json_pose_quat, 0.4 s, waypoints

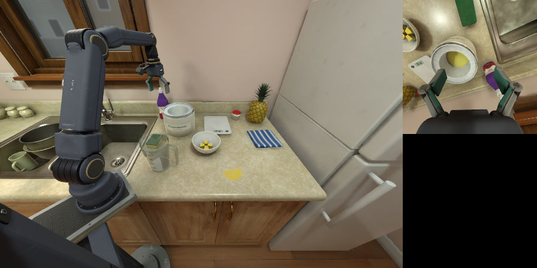R 518 264 259, 1 -2 -100, -37 93 -2, 96. Camera 172 -399 511, 57 56 -60, 71 -71 0
{"arm": {"position": [0.518, 0.264, 0.259], "rotation": [0.002, -0.190, 0.982, -0.009], "gripper": 0.096}}

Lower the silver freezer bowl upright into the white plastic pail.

{"done": true}
